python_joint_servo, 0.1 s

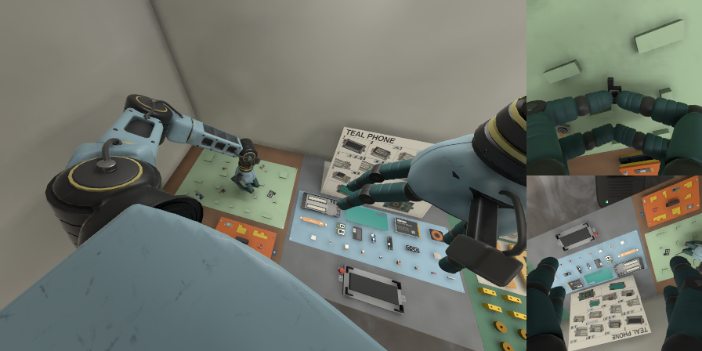R joints 120 31 -79 121 127 -98 5, 280 -54 488, 0 0 -100, 0 100 0, 112, tips 19 -66 131, 19 66 131, -19 66 131, -19 -66 131. L joints 64 60 -108 91 -100 58 -56, 369 340 22, -17 0 -99, -1 -100 0, 2, tips 19 9 109, 19 -9 109, -19 -6 107, -19 6 107. Torso joints 885. Base. Camera 110 43 718, 43 32 -84, 60 -80 0
right.servo_j([2.101, 0.548, -1.376, 2.120, 2.210, -1.709, 0.092])
right.gripper.move(0.112)
right.move_thumb(0.019, -0.066, 0.131)
right.move_index(0.019, 0.066, 0.131)
right.move_middle(-0.019, 0.066, 0.131)
right.move_ring(-0.019, -0.066, 0.131)
left.servo_j([1.112, 1.051, -1.885, 1.583, -1.751, 1.013, -0.969])
left.gripper.move(0.002)
left.move_thumb(0.019, 0.009, 0.109)
left.move_index(0.019, -0.009, 0.109)
left.move_middle(-0.019, -0.006, 0.107)
left.move_ring(-0.019, 0.006, 0.107)
torso.move(0.885)
base.move(0.000, 0.000, 0.000)

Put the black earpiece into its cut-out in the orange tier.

left.servo_j([1.110, 1.181, -1.977, 1.916, -2.011, 1.036, -1.078])
left.gripper.move(0.000)
left.move_thumb(0.019, 0.004, 0.105)
left.move_index(0.019, -0.002, 0.104)
left.move_middle(-0.019, -0.002, 0.104)
left.move_ring(-0.019, 0.001, 0.104)
